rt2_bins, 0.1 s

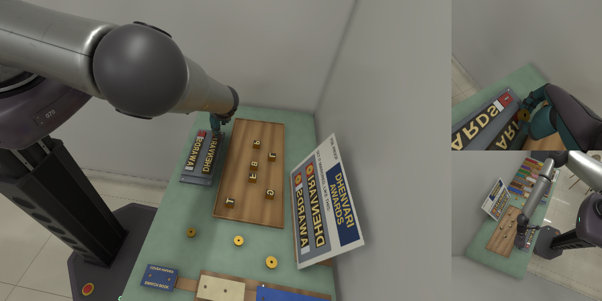R 385 296 51, 0 -1 -100, -33 94 -1, 18, tips 15 30 124, 24 62 126, 6 62 125, -10 40 60, -21 40 54. Base. Camera 546 -294 610, -14 67 -73, 98 22 1

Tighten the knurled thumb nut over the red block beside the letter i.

0 128 128 128 128 128 97 249 128 130 127 128 128 128 128 127 127 128 128 127 128 129 127 128 128 128
